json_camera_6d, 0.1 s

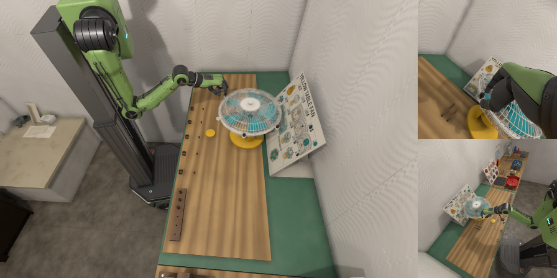R 64 -221 1005, 46 48 74, 87 -40 -28, 9, tips 15 29 124, 15 62 125, 6 43 74, -10 40 66. Base. Camera 887, -7 -61 -79
{"arm": {"position": [0.064, -0.221, 1.005], "rotation": [-0.164, -0.777, 0.608, 0.871, -0.403, -0.280], "gripper": 0.009, "thumb": [0.015, 0.029, 0.124], "index": [0.015, 0.062, 0.125], "middle": [0.006, 0.043, 0.074], "ring": [-0.010, 0.040, 0.066]}, "base": [0.000, 0.000, 0.000]}

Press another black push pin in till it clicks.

{"arm": {"position": [0.060, -0.221, 1.003], "rotation": [-0.165, -0.777, 0.607, 0.871, -0.403, -0.280], "gripper": 0.011, "thumb": [0.015, 0.028, 0.124], "index": [0.015, 0.064, 0.125], "middle": [0.006, 0.043, 0.074], "ring": [-0.010, 0.040, 0.066]}, "base": [0.000, 0.000, 0.000]}
